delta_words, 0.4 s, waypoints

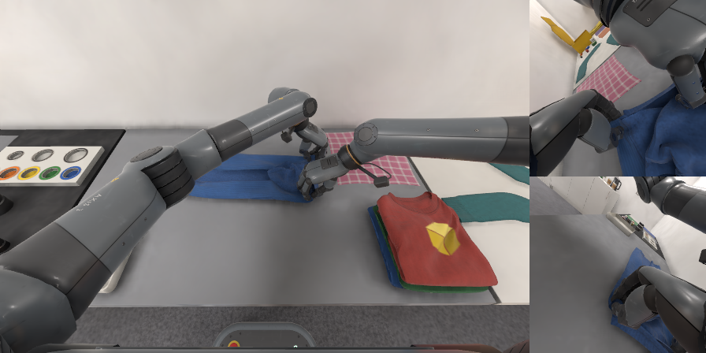R 137 496 350, -6 100 0, -100 -6 -1, 0, tips 18 46 119, 25 59 124, 6 59 123, -13 56 121. L 148 497 495, -4 100 4, -100 -4 0, 0, tips 18 -45 119, 25 -62 124, 6 -60 123, -13 -57 121. Base. Head 0 50. Camera 1293, 0 76 64, 100 0 0

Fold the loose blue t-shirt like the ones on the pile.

R left 2 down 4 tipaway 0t503522489i498480492m500490497r500498500 L left 3 down 5 away 1 tipleft 1t503479489i498523492m500511496r500502500 B500500500 E500500
